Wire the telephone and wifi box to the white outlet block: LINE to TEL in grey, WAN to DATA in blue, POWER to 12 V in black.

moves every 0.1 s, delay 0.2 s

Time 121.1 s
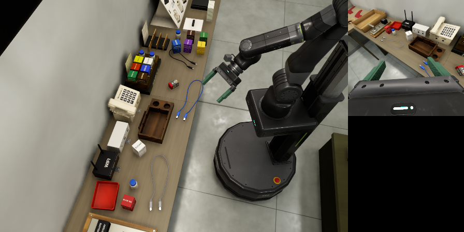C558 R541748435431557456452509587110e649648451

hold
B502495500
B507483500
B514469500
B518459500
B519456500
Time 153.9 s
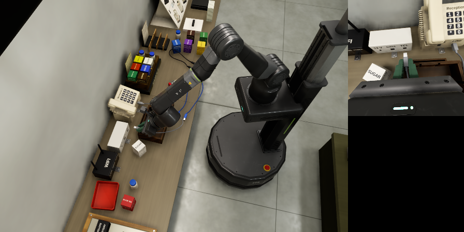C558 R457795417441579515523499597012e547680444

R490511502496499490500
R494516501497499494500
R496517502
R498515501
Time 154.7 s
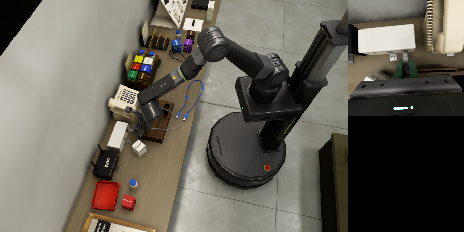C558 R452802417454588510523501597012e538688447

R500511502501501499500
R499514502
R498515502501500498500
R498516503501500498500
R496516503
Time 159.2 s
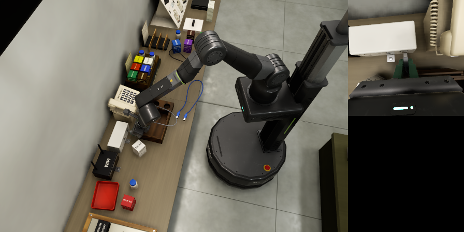C558 R450807418457589511523499597012e535692447

R501501501
R503501501
R503501501
hold
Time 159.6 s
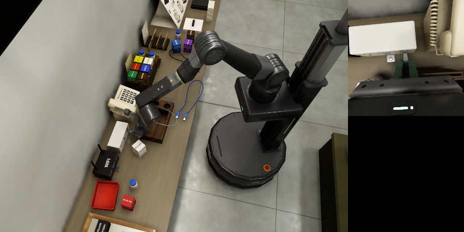C558 R450807418456589511523499597012e536691447

hold
R501500501
R499499500
R497499500
R496499501
R494499502
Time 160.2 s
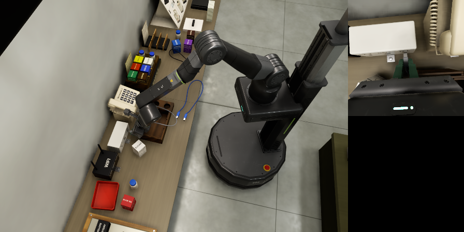C558 R450807418456589511523499597012e536691447

R492499502
hold
hold
R495500501
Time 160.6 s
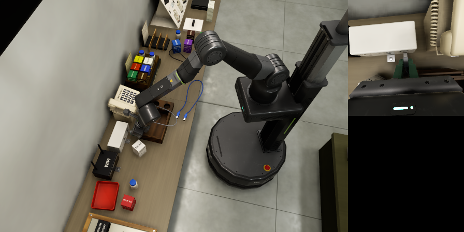C558 R450806418457590512523499597012e535692447

R498500500
R501500500
R503499500
hold
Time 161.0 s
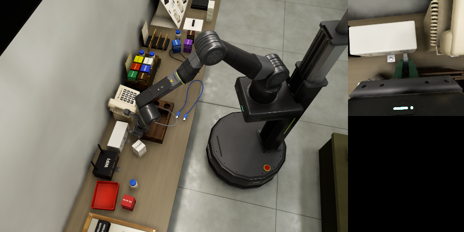C558 R450807418456589511523499597012e536691447

hold
R502499502
R501499504
R498500504
R496499503
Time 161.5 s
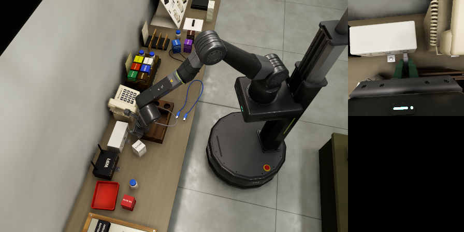C558 R450807418455589511523499597012e536691447

R494499503
R492499503
hold
hold
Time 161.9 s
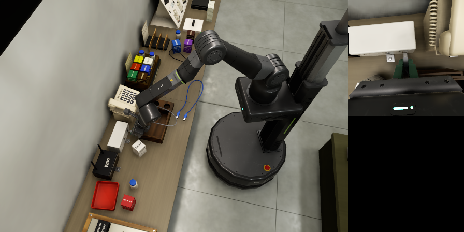C558 R450807418457589511523499597012e535692447

R495500502
R498500501
R501499501
R503499501
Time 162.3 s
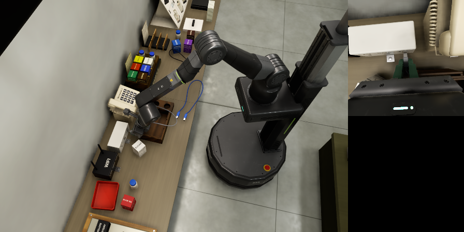C558 R450807418456589511523499597012e536691447

R503499501
hold
hold
R502499501501500503500
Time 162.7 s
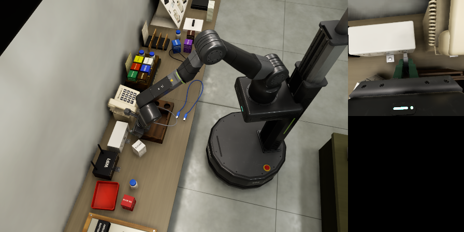C558 R450807418455589511523499597012e536691447

R502499500502500506500
R501499499502500507500
R501500499501501506500
R499500499500501504500
